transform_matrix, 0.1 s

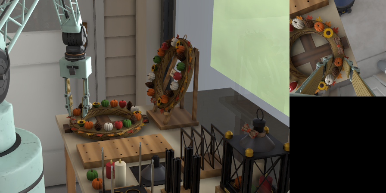R 852 -382 62, -1 0 -100, 48 88 0, 49. Base. Camera -1123 -54 858, 89 -29 -35, -31 -95 1
matrix: -0.877 0.480 -0.010 0.852 0.480 0.877 0.005 -0.382 0.011 -0.001 -1.000 0.062; gripper: 0.049
base: 0.000 0.000 0.000

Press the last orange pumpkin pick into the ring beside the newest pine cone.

matrix: -0.877 0.480 -0.010 0.852 0.480 0.877 0.004 -0.382 0.011 -0.001 -1.000 0.082; gripper: 0.089
